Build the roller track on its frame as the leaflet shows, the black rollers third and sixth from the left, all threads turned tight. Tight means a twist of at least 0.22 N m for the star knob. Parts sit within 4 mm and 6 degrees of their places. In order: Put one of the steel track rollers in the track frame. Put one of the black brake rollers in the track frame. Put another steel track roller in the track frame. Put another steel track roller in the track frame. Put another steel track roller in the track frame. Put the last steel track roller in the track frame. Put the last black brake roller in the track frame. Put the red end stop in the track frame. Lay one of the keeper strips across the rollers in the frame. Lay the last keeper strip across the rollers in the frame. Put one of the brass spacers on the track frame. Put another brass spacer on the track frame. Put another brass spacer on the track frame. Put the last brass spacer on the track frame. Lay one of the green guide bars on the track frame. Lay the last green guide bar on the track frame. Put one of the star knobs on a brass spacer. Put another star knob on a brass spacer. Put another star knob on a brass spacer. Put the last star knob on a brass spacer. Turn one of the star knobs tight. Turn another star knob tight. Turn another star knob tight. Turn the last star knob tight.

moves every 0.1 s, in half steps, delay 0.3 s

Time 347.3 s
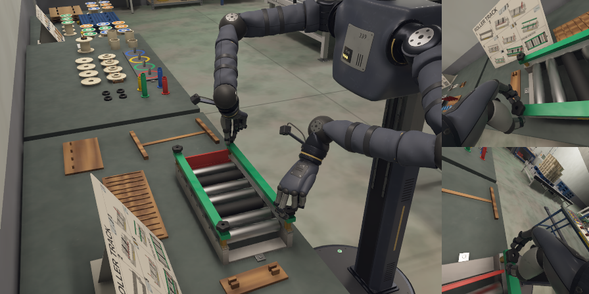C529 R511677588500600500528500596032t515523624i524570625m506570625r490541566l479539560e515595632 L547677489500600500569500572032t515477625i524430626m507430625r490460566l479461560e624615453

R500500500500558500500t501505499i499498499m500498499r500500499l500500499e501510514 L502500501500560500500t500494499i499504499m500501499
R500500500500584500500t501512498i499497499m500497498r500500497l500500498 L500500503500586500500t501489497i499507498m500503498r500500498l500500498
R500500500500596500500t501515497i499493498m500494497l501500497 L500502503501598498500t501486497i499508498m500506498r500500497e546440481
R500500500500586500500t501512497m500493497r500500497 L500500503503588500500i499508498l501500497e523438486
R502500501500572500500t501512497i499492498r500500497l501501497 L502500501503574500500m500507498r500500497e506446490
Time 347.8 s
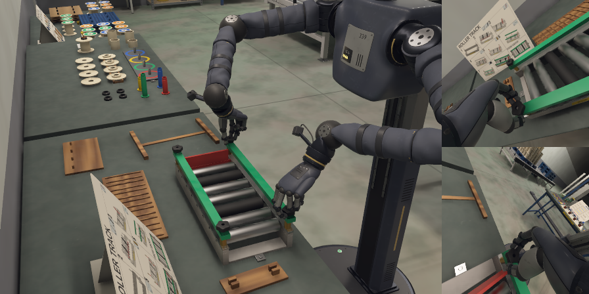C529 R511677588500600500568500574029t515524624i524568625m506568626r490541565l479539559e515598635 L547677488501600499594499534028t515475624i524431626m506432625r490460565l479461559e633608450

R502500501499566502500r500500497 L503500503502568501500r500500497l501499497e492454493
R502498501499560502500r500500497l500500498 L502500501502562501500
R502498501498554499500t502513497r500500497l500500498e505502539 L502500501500556500500r500500497l500500498
R502498501498552499500 L502500501500554500500m500506498l500500498
R502498501500552500500t503513497r500501497l500501498 L502500501500554500500r499499497l500500498
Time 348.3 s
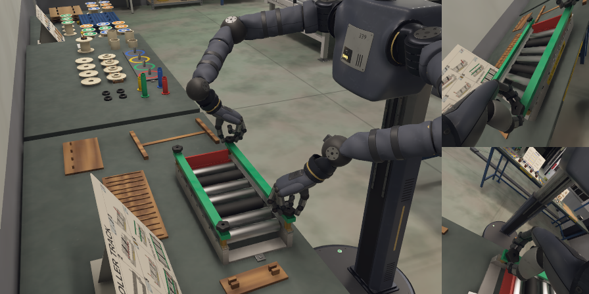C529 R511677588500600501599500513027t514525624i524567625m506567625r490540561l479540555e516601647 L546677488500600500594500465027t514474624i524432625m506432625r491460561l479460555e634595448

R502500501500556500500 L503500500500560500500e472500502
R502500501499562502500e514496554 L503500500501566498500l500499498
R502498501499566502500r500501499l500501499 L502500501501570498500
R502498501500576500500 L503500503500580500500r500499499l500499499
R502500501500592500500e531486577 L504500501500596500500
